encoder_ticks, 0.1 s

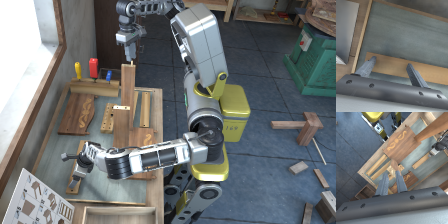R joints 149 49 -119 103 -43 102 81, 338 -223 472, -12 7 -99, 52 85 0, 20. L joints 84 17 -124 77 -119 45 -99, 553 95 40, 42 -1 -91, -2 -100 0, 84. Torso joints 466. Base. Camera 282 883 1166, -9 -74 -67, -99 2 11
3744,2609,697,3225,1559,3210,2969,20,3004,2239,634,2927,696,2560,919,84,466,0,0,2048

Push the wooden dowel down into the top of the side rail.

3753,2594,702,3250,1528,3185,2991,20,2995,2238,631,2921,704,2554,913,84,465,0,0,2048
